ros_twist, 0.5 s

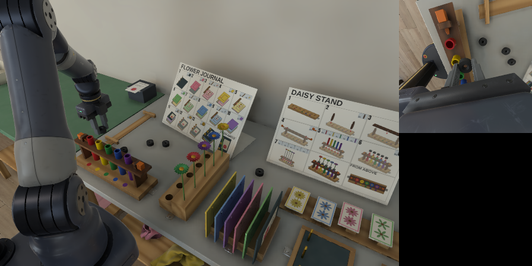R 397 297 172, 1 -1 -100, 100 7 1, 30. Base. Camera -59 -439 727, 67 44 -60, 54 -84 -2

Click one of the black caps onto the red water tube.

twist: {linear: {x: -0.052, y: 0.081, z: -0.029}, angular: {x: 0.00, y: 0.01, z: 0.04}}
gripper: {position: 0.020}
cmd_vel: {linear: {x: 0.000, y: 0.000}, angular: {z: 0.000}}
